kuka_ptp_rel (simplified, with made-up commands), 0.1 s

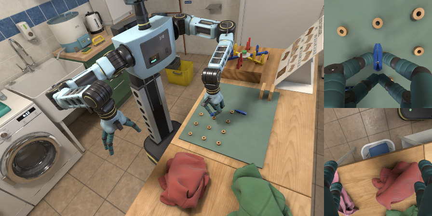R joints -52 84 69 114 -86 107 110, 361 -441 257, 0 0 -100, 0 100 0, 112, tips 19 -66 131, 19 66 131, -19 66 131, -19 -66 131. L joints 85 15 -99 89 -98 81 -103, 464 12 90, 5 5 -100, -100 -4 -5, 8, tips 19 12 130, 19 -12 130, -19 -5 131, -19 6 131. Torso joints 727. Base. Camera 840 -543 776, -62 40 -68, 68 71 -19

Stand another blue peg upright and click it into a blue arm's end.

L: PTP_REL {A1 -2.09, A2 1.92, A3 1.59, A4 0.69, A5 -0.24, A6 -5.22, A7 -0.96}
L: GRIP(0.0)
